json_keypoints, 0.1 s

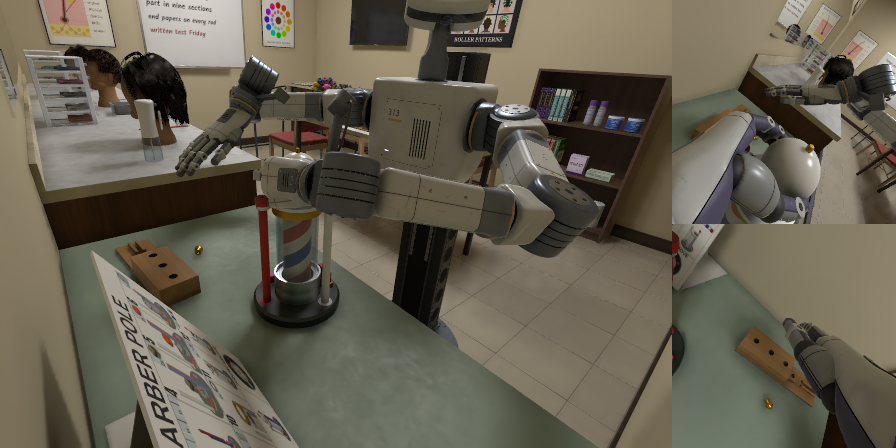R 518 -221 223, 0 0 -100, 100 0 0, 29, tips 55 104 74, 27 143 97, 4 153 102, -18 144 98, -40 123 85. L 531 15 280, -78 -53 -34, -56 83 0, 68, tips 16 -6 124, 24 -89 125, 6 -89 125, -10 -42 56, -22 -42 51. Base. Camera 932 446 470, -69 -58 -44, -66 75 5
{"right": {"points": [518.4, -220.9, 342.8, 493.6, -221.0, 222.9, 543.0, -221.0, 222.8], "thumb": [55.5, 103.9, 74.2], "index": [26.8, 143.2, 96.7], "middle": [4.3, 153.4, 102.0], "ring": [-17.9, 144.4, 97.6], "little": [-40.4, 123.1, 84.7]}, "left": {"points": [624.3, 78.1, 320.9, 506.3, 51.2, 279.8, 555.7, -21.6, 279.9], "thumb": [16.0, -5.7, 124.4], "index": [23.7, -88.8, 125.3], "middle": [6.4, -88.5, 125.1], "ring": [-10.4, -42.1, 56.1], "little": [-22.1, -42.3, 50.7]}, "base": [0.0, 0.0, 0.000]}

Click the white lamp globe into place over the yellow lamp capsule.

{"right": {"points": [518.5, -220.7, 342.8, 493.7, -220.8, 222.8, 543.0, -220.8, 222.7], "thumb": [56.1, 104.0, 73.6], "index": [26.9, 143.3, 96.6], "middle": [4.4, 153.5, 101.9], "ring": [-18.0, 144.5, 97.5]}, "left": {"points": [624.4, 78.0, 320.8, 510.0, 45.8, 279.6, 552.2, -16.3, 279.5], "thumb": [16.5, -4.5, 124.5], "index": [23.8, -89.8, 125.3], "middle": [6.6, -89.5, 125.1], "ring": [-10.4, -41.2, 56.1], "little": [-21.7, -42.2, 50.6]}}
